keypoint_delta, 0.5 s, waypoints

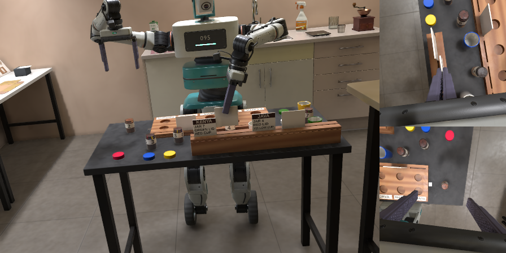R -333 322 1625, 0 100 0, -100 0 9, 128. L 92 479 1371, -31 95 0, 0 0 100, 3. Base. Camera 642, -4 36 93, 99 10 0

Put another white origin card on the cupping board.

R500500500 L337504611499500496499500505 B500500500
